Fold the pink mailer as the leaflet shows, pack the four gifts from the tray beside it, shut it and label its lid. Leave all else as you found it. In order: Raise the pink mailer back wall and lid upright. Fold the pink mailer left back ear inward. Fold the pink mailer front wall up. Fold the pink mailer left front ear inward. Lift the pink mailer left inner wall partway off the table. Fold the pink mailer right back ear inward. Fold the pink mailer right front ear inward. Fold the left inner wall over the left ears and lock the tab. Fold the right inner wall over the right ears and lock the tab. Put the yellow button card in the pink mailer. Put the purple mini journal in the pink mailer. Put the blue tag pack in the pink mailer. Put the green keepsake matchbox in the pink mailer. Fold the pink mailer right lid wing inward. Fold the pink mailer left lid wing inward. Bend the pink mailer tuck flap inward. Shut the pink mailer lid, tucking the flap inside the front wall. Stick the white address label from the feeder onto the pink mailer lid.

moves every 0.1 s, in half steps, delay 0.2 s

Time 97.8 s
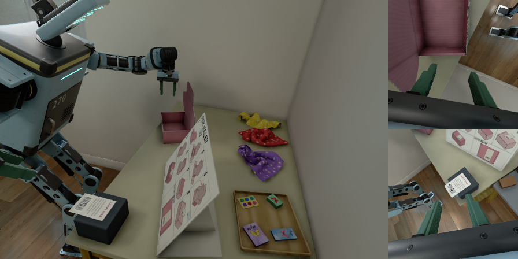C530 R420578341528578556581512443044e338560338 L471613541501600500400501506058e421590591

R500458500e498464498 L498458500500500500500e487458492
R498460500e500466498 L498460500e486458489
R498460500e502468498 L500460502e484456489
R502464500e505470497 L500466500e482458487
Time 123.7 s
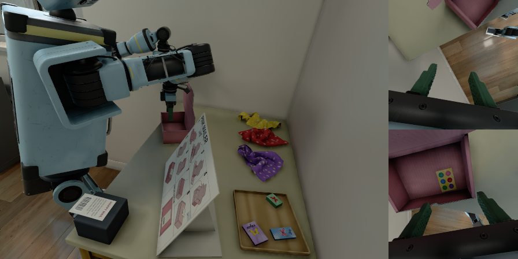C530 R479623498502600501521500402083e509536432 L462596566500600500420500440058e390572563

R532412436501498490500
R549422431501496492500
R563430428500496496500
R573440425500496498500
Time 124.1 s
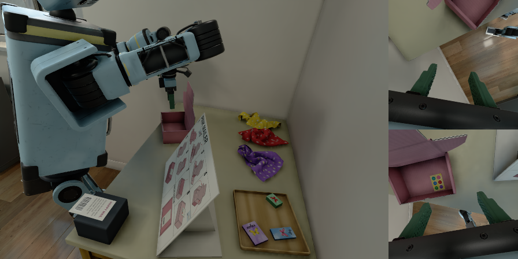C530 R484602484510599503522500402083e513522415 L462597566500600500420500440058e390572563

R579446423500496498500e514486391
R580450421498496498500e508492390
R578456419498496498500e501500392
R576466413500496496500e498512390
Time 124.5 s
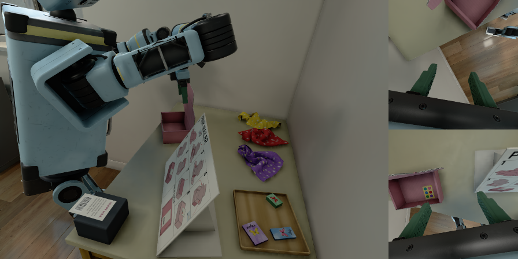C530 R500589468512599504525501403083e516519391 L462596566500600500420500440058e390572563

R570478409500496498500e493522391
R567488402498496500500e487530391
R565492396498496498500e479536390
R562498392498496498500e473544394
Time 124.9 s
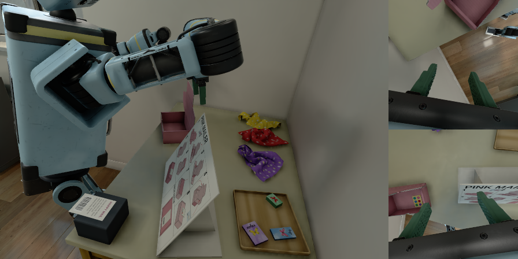C530 R516583448513599505528501404083e515524366 L462597566499600500420500440058e390572563

R560502392498496500500e469550402
R561500394500496500500
R561500394500496500500
R562502392498496500500
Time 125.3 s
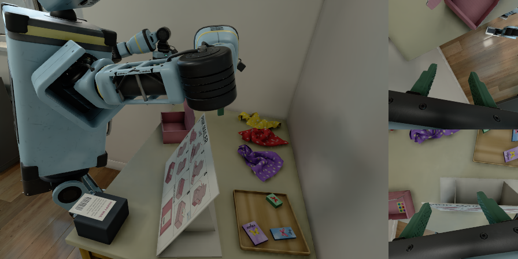C530 R529582425513599505531500405083e507534344 L462596566500600500420500440058e390572563

R561502394498496498500
R559508400498496498500
R555516404498496500500
R550530413498496500500
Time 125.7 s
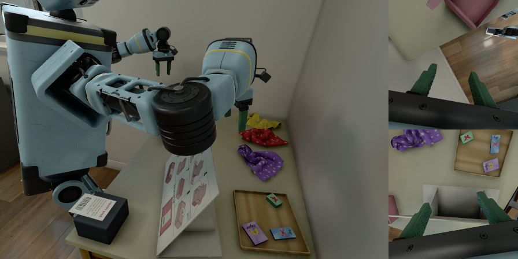C530 R542583401513599505535500406083e499546331 L462596566500600500420500440058e390572563

R545544423498496500500
R541560435498498506500
R534572444495498512500
R527590454493498514500
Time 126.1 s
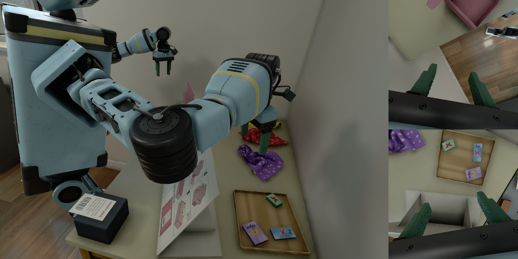C530 R552591383511599505538500407083e494552326 L462596566500600500420500440058e390572563

R523602463493498514500
R520610471493498514500
R518612475493498514500
R516616477493498514500
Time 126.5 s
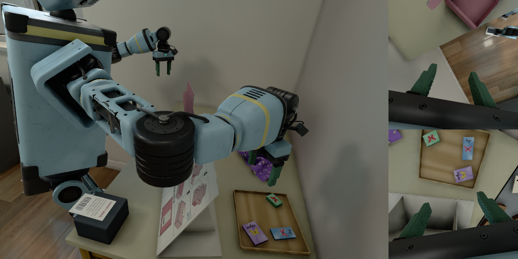C530 R558611373500600500539500408083e497551328 L462596566500600500420500440058e390572563

R516618477493498514500e545494551
R516618475495498514500e555500568
R518612475495498514500e553516576
R509574485
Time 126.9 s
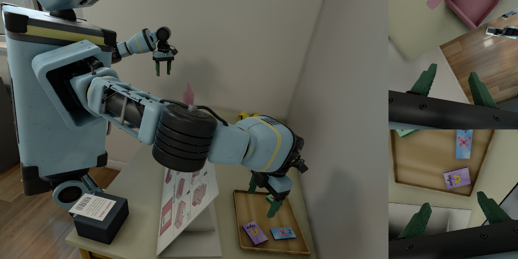C530 R561637368489599495541500409083e507551340 L462596566500600501420500440058e390572563

R502528496498500502500
R502500500
R500498500
hold
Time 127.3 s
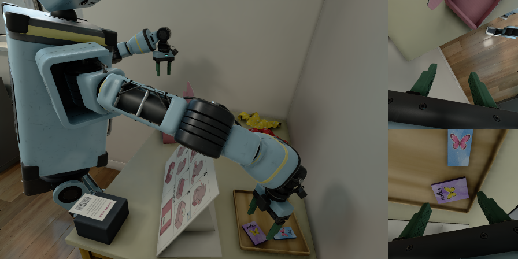C530 R563649365484598493541500409083e511554347 L462596566500600501420500440058e391572563

hold
R500526504
R498552506e507532517
R496554506e505538514
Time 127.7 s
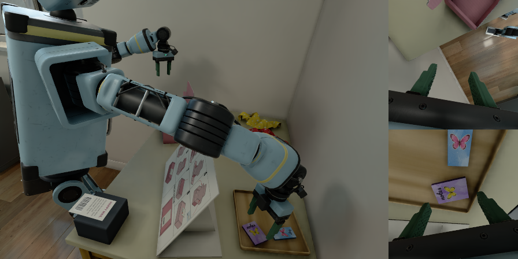C530 R563650365484599493541500409083e511554348 L462596566500600500420500440058e390572563

R498540500e503530510
R500520500e502516506
hold
R500500500
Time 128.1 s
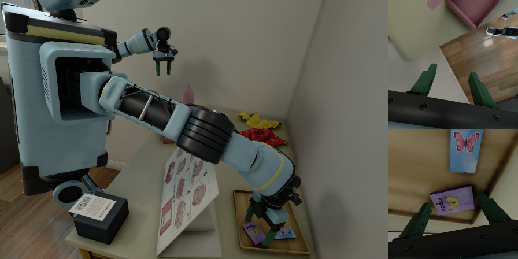C530 R563660366484598493541500409083e512561350 L462596566500600501420500440058e390572563

R500500500500500500495
hold
R500500500500500500495
hold
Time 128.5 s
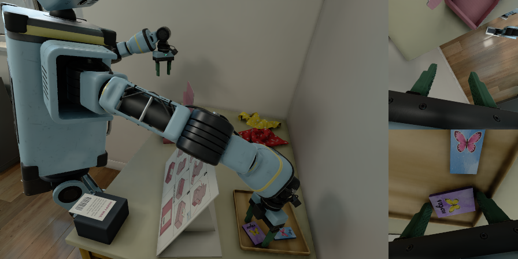C530 R563660366484598493541500409078e512561350 L462596566500600500420500440058e390572563

R500500500500500500495
hold
hold
hold
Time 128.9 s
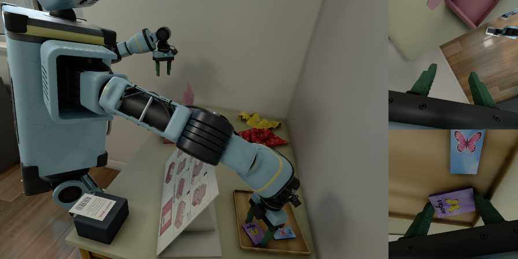C530 R563660366484598493541500409072e512561350 L462596566500600500420500440058e390572563

R500466500500500500495
R500430502
R495406510502500494500
R489398515505502490500
R487388519505502488500
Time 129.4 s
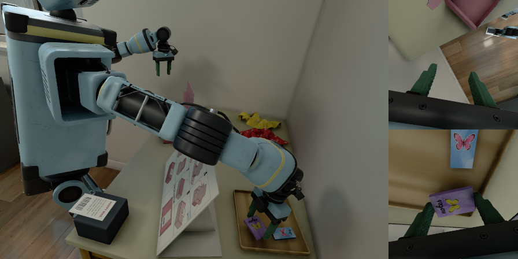C530 R562648367486599493541500409072e509555343 L462596566500600500420500440058e390572563

R484382523505502488500
R484380525507502486500
R484382525507502486500
R484384527507502486500
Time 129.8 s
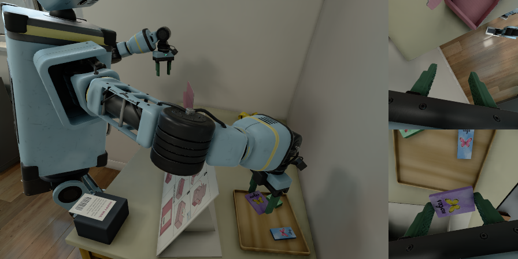C530 R559622372497600498540500408072e499552331 L462596566500600500420500440058e390572563

R482388531507502486500
R477398539505502486500
R473410546505502488500
R468426556505502490500
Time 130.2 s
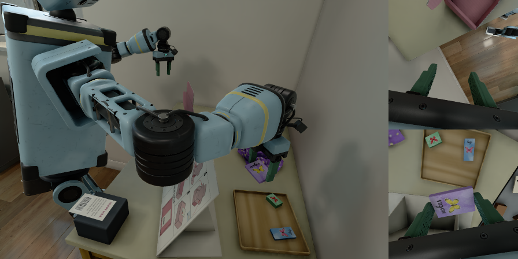C530 R555598378508600503538499408072e494551326 L462596566500600500420500440058e390572563

R461440568504502494500
R456458579502504498500
R452472587500504500500
R445484596500504500500e539472541
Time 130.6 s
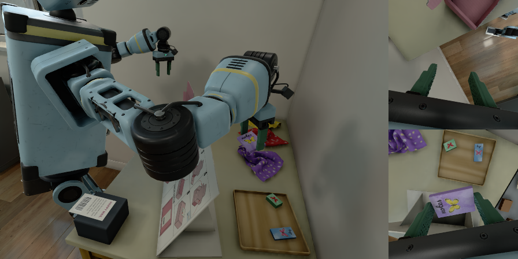C530 R547585393513599505536500407072e497548329 L462596566500600500420500440058e390572563

R441492602500504500500e541464551
R439496606502504500500
R438500608502504502500
R438500610502504502500
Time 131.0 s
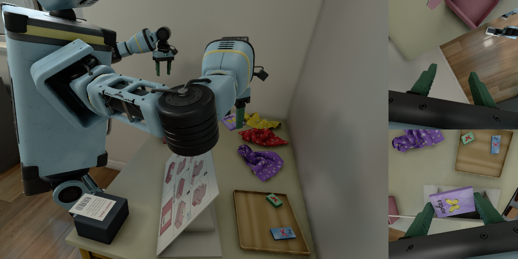C530 R535582414514599504533499406072e506542340 L462596566500600501420500440058e390572563

R440498608500504502500e542458591
R441500606500504502500
R439500606500504500500
R435506602502504500500
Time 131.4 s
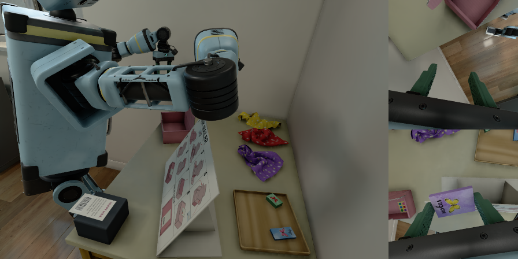C530 R522582438513599503530499405072e515533360 L462596566499600500420500440058e390572563

R433516598502504500500e517478607
R432526592502504502500e509482607
R428534587500504502500
R424542581500504502500
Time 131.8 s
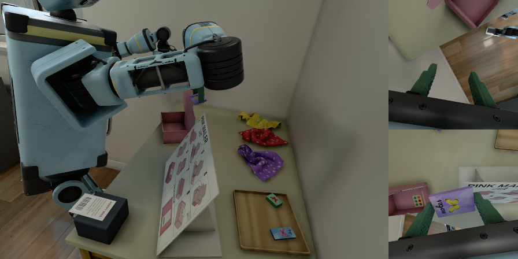C530 R507585460513599503527500404072e519529384 L462597566499600500420500440058e391572563

R422552579500506504500
R425556577
R431560575502504504500e479522601
R441570570500504506500
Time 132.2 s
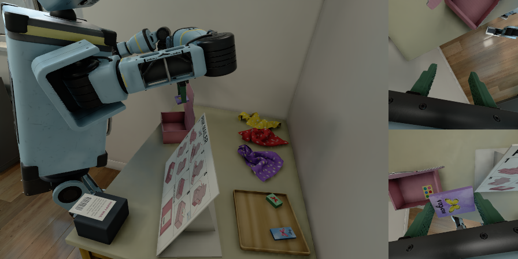C530 R491596478512599502523499403072e518531408 L462596566500600500420500440058e391572563

R455578567499502508500
R472592564499502510500
R484598561499500512500
R492604558499500514500e476572551
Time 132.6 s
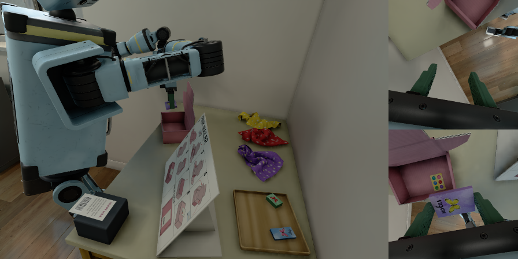C530 R480613493506600501521499402072e513541426 L462596566500600500420500440058e390572563

R496608554499500512500e473572544
R499612542499500508500e473572536
R502612528e474572528
R505606516e477566518
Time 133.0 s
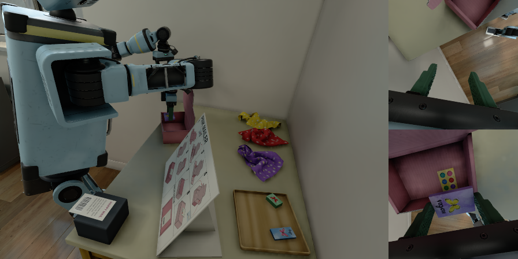C530 R478636504497600499521499402072e507557437 L462596566500600501420500440058e390572563

R506592506502500500500e479556511
R504568502e486540505
R502544500500500500510
R502520498
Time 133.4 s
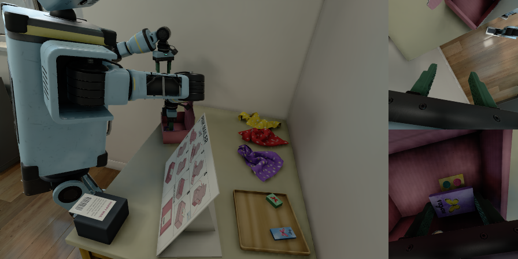C530 R479656506497600499521500402072e502569440 L462596566500600501420500440058e390572563

hold
R502500500
hold
hold
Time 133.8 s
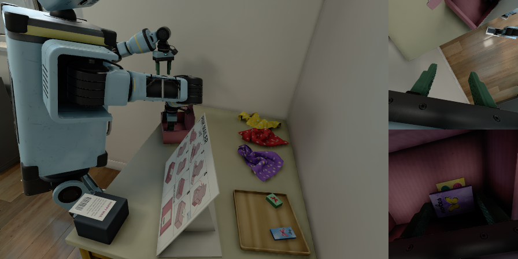C530 R479659506497600499521500402082e501571440 L462596566500600500420500440058e390572563

R500456498502500494495
R500412496503500486500
R501386490506500476500e518412495
R499384480506500472495e514404495
R502382464e522410475
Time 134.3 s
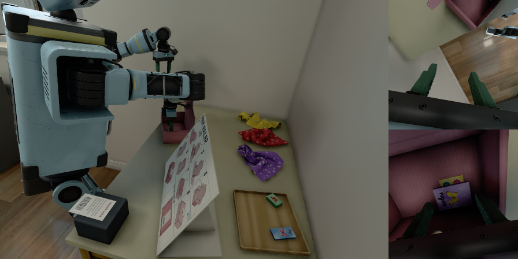C530 R479646506504600501521500402077e505560439 L462596566500600500420500440058e390572563

R505388450498500498495e531426454
R510390443498500504500e532434442
R514396439498500506495e531438434
R525402434
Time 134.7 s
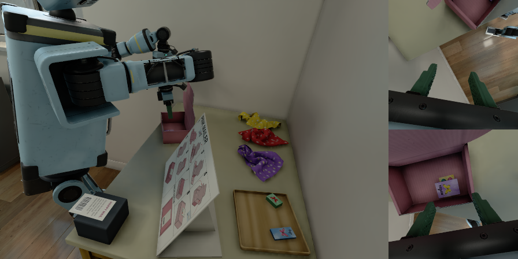C530 R480621497514599503521501402067e510542431 L462596566500600500420500440058e390572563

R537414430498500504495
R553424427498502502500
R567434424498502500495
R576440421498502498500e515474393
